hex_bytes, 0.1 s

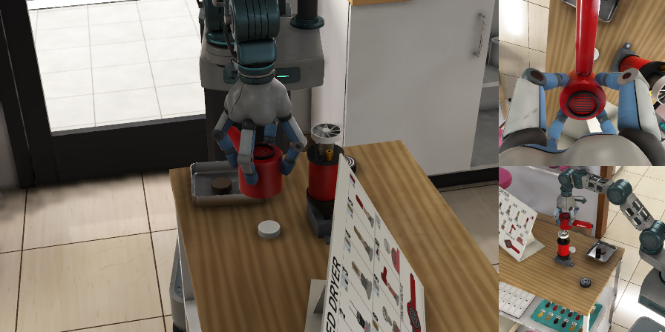R 0 706 1126, 1 100 -2, 95 -2 -32, 68, tips 0 -43 157, 44 0 157, 0 44 157, -43 0 157. Base. Camera 901, -1 53 84, 100 3 0

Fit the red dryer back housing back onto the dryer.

89985F730813808871AA2800800800800800800800800800800800800800800800
